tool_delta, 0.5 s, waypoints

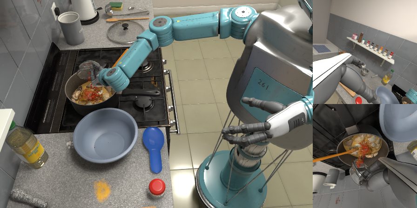R -267 693 779, -43 -6 90, -49 85 -18, 0, tips 15 40 124, 21 51 125, 9 53 125. L 188 465 346, -75 44 49, 55 2 83, 96, tips 15 12 123, 21 -106 124, 4 -106 125. Camera 941, -1 77 64, 100 1 0

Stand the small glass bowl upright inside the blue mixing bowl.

R497509472532476486501t505535480i497477487m496486492 L500500500
